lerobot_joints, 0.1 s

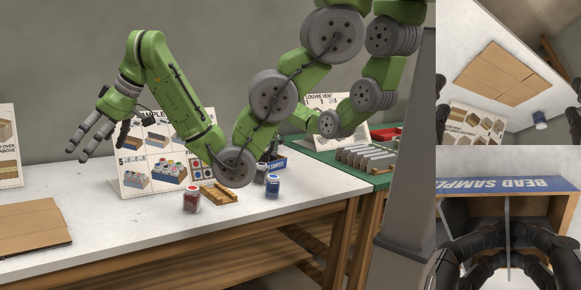R joints 20 9 24 64 154 97 48, 580 -366 57, 28 -4 -96, 14 99 -1, 0, tips 18 -6 146, 18 6 145, -18 6 146, -18 -6 146. L joints 37 38 -28 135 107 165 2, 477 485 302, 39 25 -89, -41 91 8, 126, tips 18 74 147, 18 -74 147, -18 -74 147, -18 74 147. Torso joints 847. Base. Camera -274 974 594, 60 -74 -30, -76 -64 7
{"right_j1.pos": 20.3, "right_j2.pos": 9.3, "right_j3.pos": 23.7, "right_j4.pos": 64.4, "right_j5.pos": 153.6, "right_j6.pos": 97.5, "right_j7.pos": 48.0, "right_grip.pos": 0, "right_thumb_x.pos": 18.4, "right_thumb_y.pos": -6.2, "right_thumb_z.pos": 145.7, "right_index_x.pos": 18.4, "right_index_y.pos": 6.5, "right_index_z.pos": 145.5, "right_middle_x.pos": -18.4, "right_middle_y.pos": 6.3, "right_middle_z.pos": 146.1, "right_ring_x.pos": -18.4, "right_ring_y.pos": -6.4, "right_ring_z.pos": 146.0, "left_j1.pos": 37.1, "left_j2.pos": 38.5, "left_j3.pos": -27.7, "left_j4.pos": 135.1, "left_j5.pos": 106.7, "left_j6.pos": 165.3, "left_j7.pos": 2.1, "left_grip.pos": 100, "left_thumb_x.pos": 18.4, "left_thumb_y.pos": 74.0, "left_thumb_z.pos": 146.6, "left_index_x.pos": 18.4, "left_index_y.pos": -74.1, "left_index_z.pos": 146.5, "left_middle_x.pos": -18.4, "left_middle_y.pos": -74.1, "left_middle_z.pos": 146.5, "left_ring_x.pos": -18.4, "left_ring_y.pos": 74.1, "left_ring_z.pos": 146.5, "t1.pos": 847.5, "forward.pos": 0.0, "left.pos": 0.0, "turn_left.pos": 0.0}

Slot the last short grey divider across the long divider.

{"right_j1.pos": 20.3, "right_j2.pos": 9.5, "right_j3.pos": 23.0, "right_j4.pos": 64.0, "right_j5.pos": 154.1, "right_j6.pos": 96.2, "right_j7.pos": 48.5, "right_grip.pos": 0, "right_thumb_x.pos": 18.4, "right_thumb_y.pos": 13.6, "right_thumb_z.pos": 134.7, "right_index_x.pos": 18.4, "right_index_y.pos": -22.2, "right_index_z.pos": 127.8, "right_middle_x.pos": -18.4, "right_middle_y.pos": -24.7, "right_middle_z.pos": 125.9, "right_ring_x.pos": -18.4, "right_ring_y.pos": 24.6, "right_ring_z.pos": 125.9, "left_j1.pos": 37.1, "left_j2.pos": 38.6, "left_j3.pos": -27.8, "left_j4.pos": 135.2, "left_j5.pos": 106.5, "left_j6.pos": 165.5, "left_j7.pos": 1.9, "left_grip.pos": 100, "left_thumb_x.pos": 18.4, "left_thumb_y.pos": 74.0, "left_thumb_z.pos": 146.6, "left_index_x.pos": 18.4, "left_index_y.pos": -74.1, "left_index_z.pos": 146.5, "left_middle_x.pos": -18.4, "left_middle_y.pos": -74.1, "left_middle_z.pos": 146.5, "left_ring_x.pos": -18.4, "left_ring_y.pos": 74.1, "left_ring_z.pos": 146.5, "t1.pos": 847.5, "forward.pos": 0.1, "left.pos": -0.1, "turn_left.pos": 0.0}
